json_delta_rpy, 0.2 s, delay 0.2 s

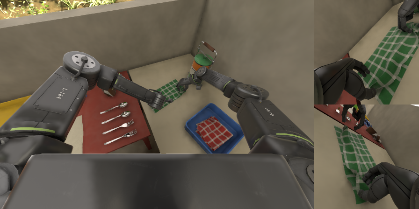R 606 -180 813, 0 1 -100, 30 95 1, 19, tips 13 21 104, 20 52 105, 5 53 105, -8 34 54, -17 33 49. L 471 18 851, 0 0 -100, -95 -30 0, 38, tips 13 -14 104, 20 -64 105, 5 -65 105, -8 -34 56, -18 -33 50. Base. Head 0 60. Camera 121 -1 1435, 50 0 -87, 0 -100 0

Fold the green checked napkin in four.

{"right": {"grip": 0.25}, "left": {"position": {"x": 1.8, "y": 0.2, "z": -9.6}}}
